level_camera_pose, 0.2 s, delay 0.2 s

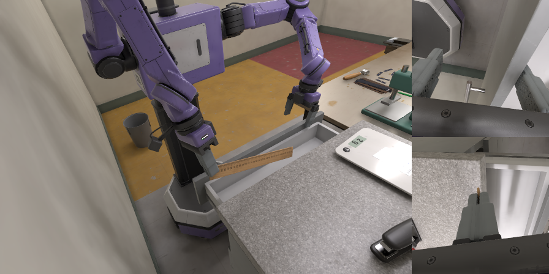R -41 413 372, 26 94 -21, -57 32 75, 2. L 297 564 744, -19 98 -6, 50 4 -86, 94. Camera 1387, -8 64 77, 99 13 0
R490603343526594479443532575002 L574641436481598494550504414094

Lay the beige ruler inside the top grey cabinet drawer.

R503614358542588478448544573000 L561640460460591489550511414093
